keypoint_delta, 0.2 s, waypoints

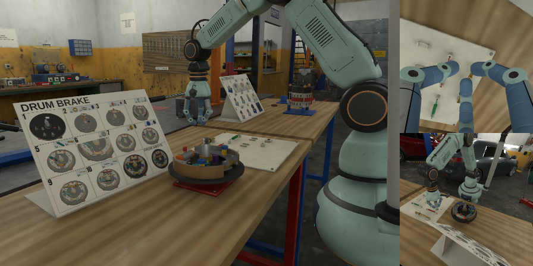R -7 219 1015, 1 100 0, -75 1 66, 18, tips 0 -19 145, 13 7 145, -14 8 145. Base. Camera 355, 0 25 97, 100 1 0

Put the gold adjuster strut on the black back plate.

R503510526508500496490500507t500497501i506503502m494503502 B500500500
